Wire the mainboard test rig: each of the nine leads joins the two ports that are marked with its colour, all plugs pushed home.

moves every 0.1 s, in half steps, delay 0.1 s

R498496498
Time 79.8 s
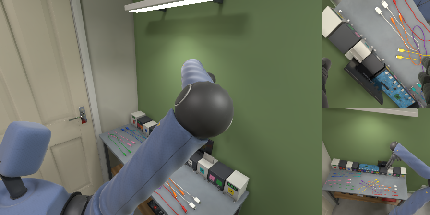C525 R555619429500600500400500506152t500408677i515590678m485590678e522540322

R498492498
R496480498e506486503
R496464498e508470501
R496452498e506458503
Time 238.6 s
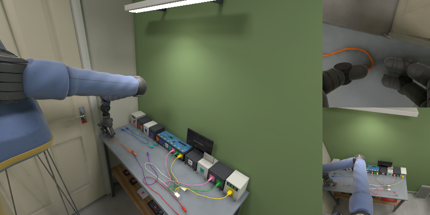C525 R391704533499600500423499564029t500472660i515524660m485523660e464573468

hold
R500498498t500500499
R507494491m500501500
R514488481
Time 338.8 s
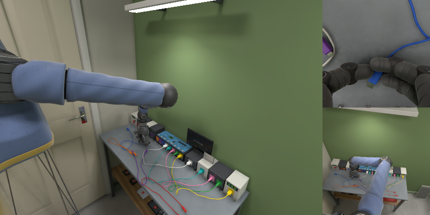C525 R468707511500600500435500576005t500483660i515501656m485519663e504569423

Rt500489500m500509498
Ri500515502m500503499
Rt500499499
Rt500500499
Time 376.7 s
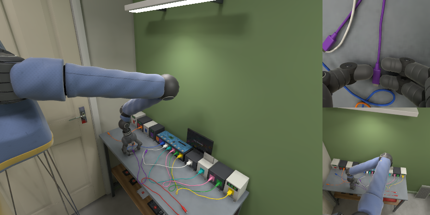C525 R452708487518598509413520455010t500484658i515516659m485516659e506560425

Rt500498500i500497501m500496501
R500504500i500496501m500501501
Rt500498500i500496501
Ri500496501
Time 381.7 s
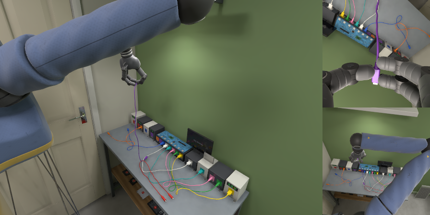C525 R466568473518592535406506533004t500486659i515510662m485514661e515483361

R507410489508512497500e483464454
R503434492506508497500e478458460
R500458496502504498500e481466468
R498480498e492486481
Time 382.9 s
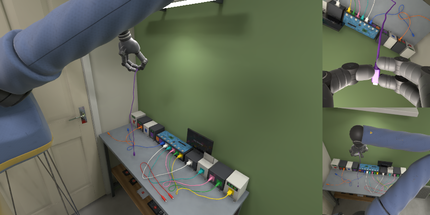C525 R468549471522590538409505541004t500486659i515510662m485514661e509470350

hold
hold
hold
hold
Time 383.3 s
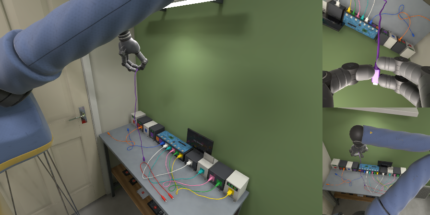C525 R468550471522590538409505541004t500486659i515510662m485514661e509470350

hold
hold
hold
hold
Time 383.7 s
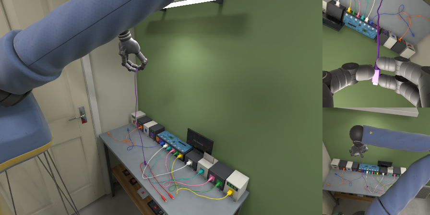C525 R468549471522590538409505541004t500486659i515510662m485514661e509470350

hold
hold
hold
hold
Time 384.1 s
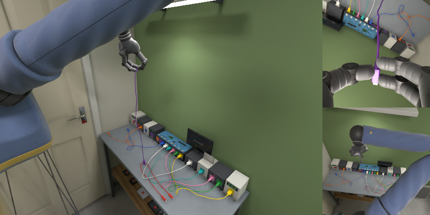C525 R468549471522590538409505541004t500486659i515510662m485514661e509470350

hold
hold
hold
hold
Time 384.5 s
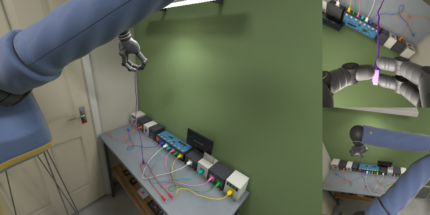C525 R468549471522590538409505541004t500486659i515510662m485514661e509470350

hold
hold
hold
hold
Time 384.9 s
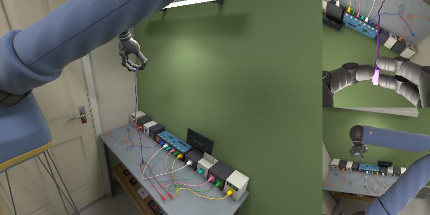C525 R468549471522590538409505541004t500486659i515510662m485514661e509470350

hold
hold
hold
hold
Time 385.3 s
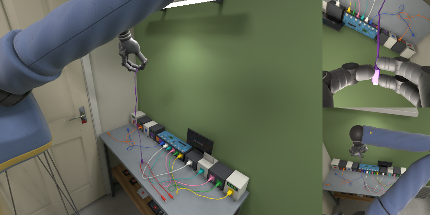C525 R468549471522590538409505541004t500486659i515510662m485514661e509470350

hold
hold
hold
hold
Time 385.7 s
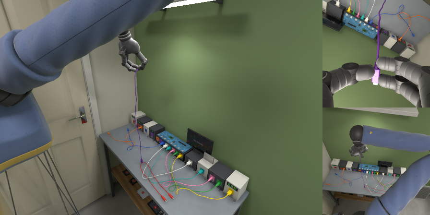C525 R468549471522590538409505541004t500486659i515510662m485514661e509470350

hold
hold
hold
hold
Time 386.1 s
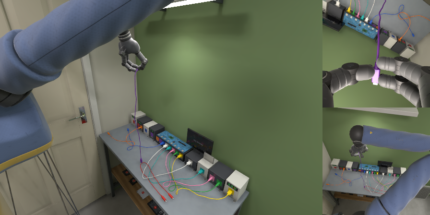C525 R468549471522590538409505541004t500486659i515510662m485514661e509470350

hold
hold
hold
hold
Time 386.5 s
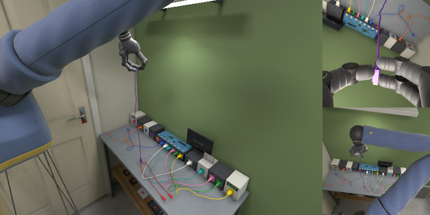C525 R468549471522590538409505541004t500486659i515510662m485514661e509470350

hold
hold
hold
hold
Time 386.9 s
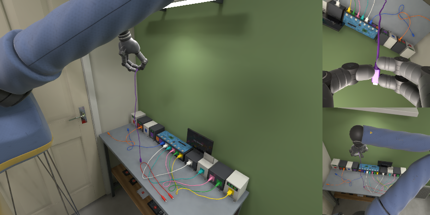C525 R468549471522590538409505541004t500486659i515510662m485514661e509470350

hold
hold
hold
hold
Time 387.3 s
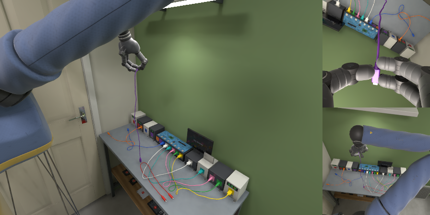C525 R468549471522590538409505541004t500486659i515510662m485514661e509470350

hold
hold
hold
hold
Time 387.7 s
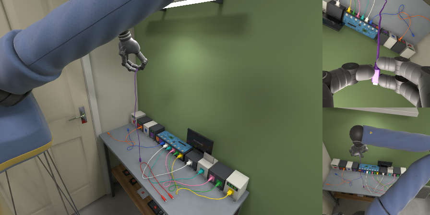C525 R468549471522590538409505541004t500486659i515510662m485514661e509470350

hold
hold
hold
R478504514496504500500e492478521
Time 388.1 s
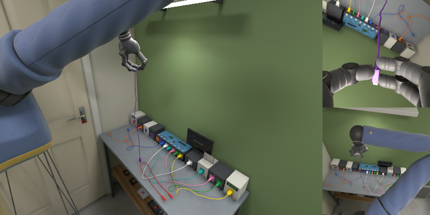C525 R468549471522590538409505541004t500486659i515510662m485514661e509470350

R459512530492508501500e474448558
R439518550488512503500e466442597
R428528559488516503500e463452621
R426548557488516503500e450444617
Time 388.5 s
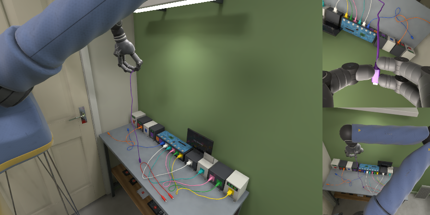C525 R459553478523592531412507547004t500486659i515510662m485514661e503460364

R431564545490512503500e435436604
R438572532492510503500e450466597
R441578526494510503500e474506600
R447586527493508505500e487532603
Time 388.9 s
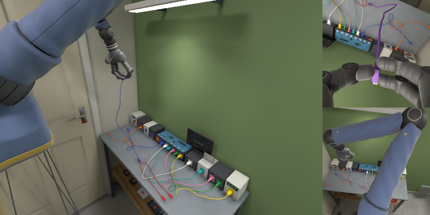C525 R445568488525595521417510554004t500486659i515510662m485514661e490448391

R453590531491508505500e489542605
R460592536494508503500e491552602
R466592539494508503500e492560596
R478592540494508503500e497564584
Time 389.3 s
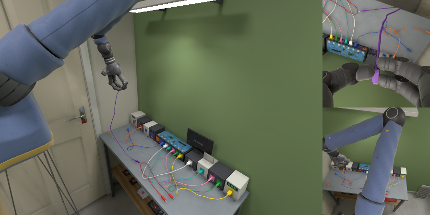C525 R436589495523596513420511559004t500486659i515510662m485514661e486455415

R488594541494508503500e500570576
R500594540494508503500e503576567
R510594541494510503500e506578559
R518594538494508503500e511578547
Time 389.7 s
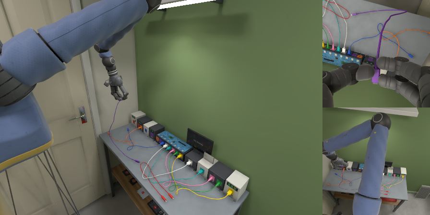C525 R435610504521598506424513564004t500486659i515510662m485514661e484470433

R527594531496508504500e512574537
R536592524496508504500
R542588518496508504500
R549586511496508504500e536592504
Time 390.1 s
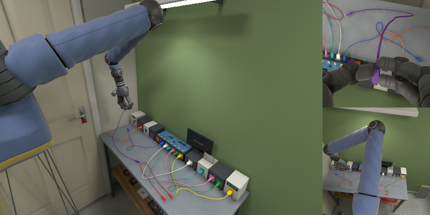C525 R444634511518598499429514569004t500486659i515510662m485514661e487490443

R552582503496508504500e534586498
R557582496494508503500e529576495
R561582492496506504500e525564491
R564580486498506504500
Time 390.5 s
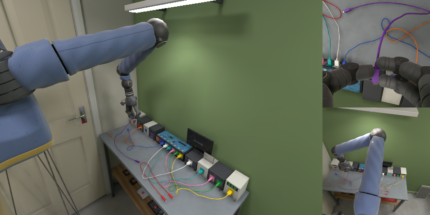C525 R455650511515599493432515571004t500486659i515510662m485514661e492503443

R565578479498506502500
R565574473498504500500
R566572465e536564464
R564568462500500500500e548590443
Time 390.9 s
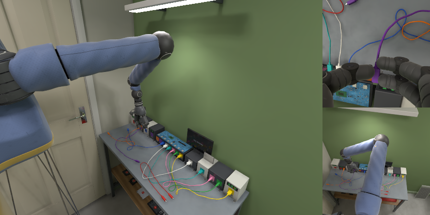C525 R471670505513599490434516574004t500486659i515510662m485514661e500519436

R562566460e551602431
R556564466e535576449
R546558479e515552475
R533556493e508558485
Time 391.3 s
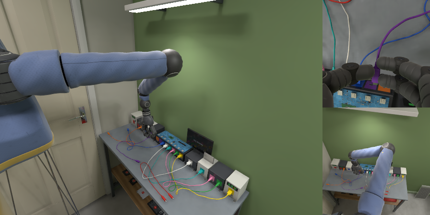C525 R483683498512599490434516573004t500486659i515510662m485514661e507533427

R525552507e500554496
R521550512e493544509
R518544516e491536511
R517532514e491528513
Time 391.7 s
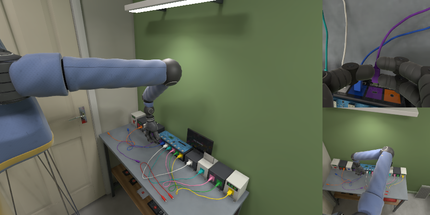C525 R489695499513599490434516573004t500486659i515510662m485514661e507543426

R514514516
R509502511
hold
hold
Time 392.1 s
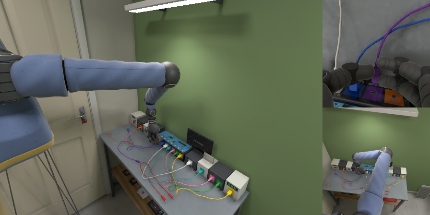C525 R492698502513599490434516573004t500486659i515510662m485514661e506546428

hold
R504496502502500502500
R510494505502500504500
R511494507502498504500
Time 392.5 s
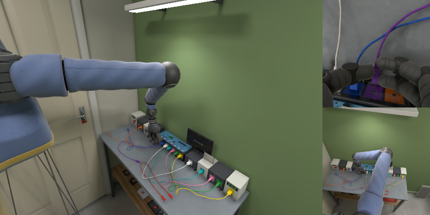C525 R493698502512599491434515574004t500486659i515510662m485514661e506546428

R509494507
R505494507
R505496509
R505498509500500500500
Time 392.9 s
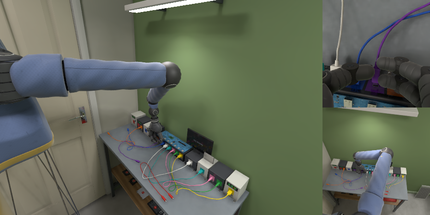C525 R495698504510599492433513573003t500486659i515510662m485514661e507546427

R505498507
R506498505
hold
hold
R506498503504500502500
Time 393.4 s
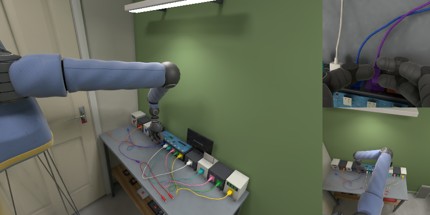C525 R496698504510599491433513573004t500486659i515510662m485514661e506546427

R506498501507500507500
R506500501511500509500
R504500502511502509500
R501498506504502502500
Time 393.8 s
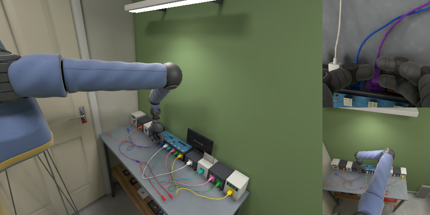C525 R496698504506600496432507573003t500486659i515510662m485514661e509547422

R499496508494500495500
R501496510487500489500
R501496508482500484500e463510565
R503496508485500486500e471522547
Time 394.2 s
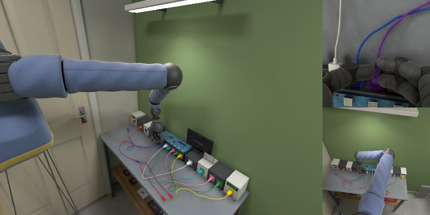C525 R496698505508599493432511573003t500486659i515510662m485514661e507547426

R502496504491502491500e484526522
R502496500502500500500
R504496500511500509500t500521485i500480486m500481489
R504496500511500507500
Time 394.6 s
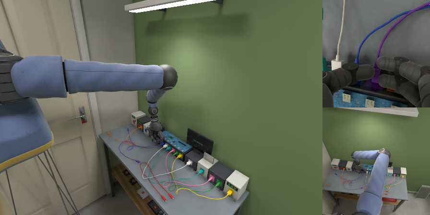C525 R497698505514598487433519572003t500486659i515510662m485514661e505550429

hold
hold
R501496506498502502500
R503496506
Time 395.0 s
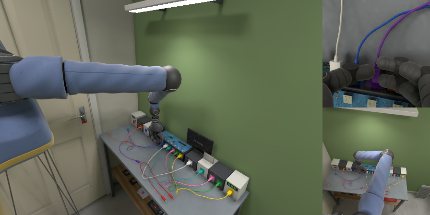C525 R497698505510599492433513573003t500486659i515510662m485514661e507550425

R505496507498500504500
R507496509498500504500
R509496509
R509496509498502502500
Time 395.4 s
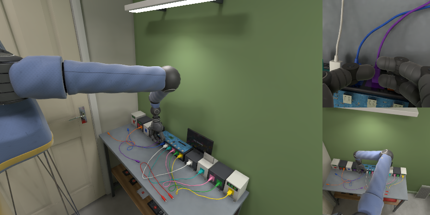C525 R497697505507599490433513573003t500486659i515510663m485514661e507551426

hold
R509496509500500500500
hold
hold
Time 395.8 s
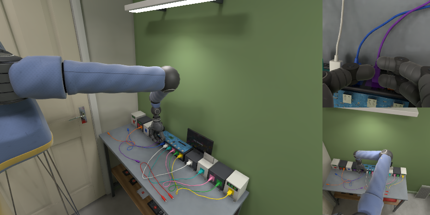C525 R497697505507599489433513573004t500486659i515510663m485514661e506551426

hold
hold
hold
hold
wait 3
